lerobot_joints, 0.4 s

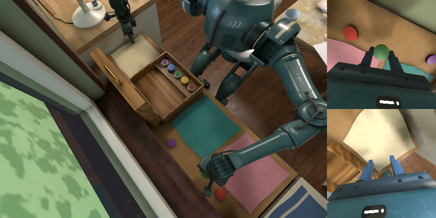R joints 134 70 -126 112 -75 91 -114, 395 -349 156, -1 -1 -100, -48 -87 1, 47. L joints 109 53 -123 75 -79 68 -153, 564 411 64, 17 3 -98, 15 -99 -1, 42. Torso joints 263. Base. Camera 635 324 829, -14 -33 -93, -77 63 -10
{"right_j1.pos": 134.2, "right_j2.pos": 69.8, "right_j3.pos": -125.9, "right_j4.pos": 111.6, "right_j5.pos": -74.7, "right_j6.pos": 91.4, "right_j7.pos": -113.7, "right_grip.pos": 42, "left_j1.pos": 108.9, "left_j2.pos": 53.3, "left_j3.pos": -122.5, "left_j4.pos": 74.7, "left_j5.pos": -79.3, "left_j6.pos": 68.0, "left_j7.pos": -153.5, "left_grip.pos": 38, "t1.pos": 262.6, "forward.pos": 0.0, "left.pos": 0.0, "turn_left.pos": 0.0}

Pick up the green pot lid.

{"right_j1.pos": 134.2, "right_j2.pos": 69.8, "right_j3.pos": -125.9, "right_j4.pos": 111.6, "right_j5.pos": -74.7, "right_j6.pos": 91.4, "right_j7.pos": -113.7, "right_grip.pos": 42, "left_j1.pos": 115.0, "left_j2.pos": 56.0, "left_j3.pos": -122.2, "left_j4.pos": 91.7, "left_j5.pos": -82.5, "left_j6.pos": 71.1, "left_j7.pos": -145.2, "left_grip.pos": 30, "t1.pos": 262.6, "forward.pos": -0.1, "left.pos": -0.1, "turn_left.pos": 0.0}
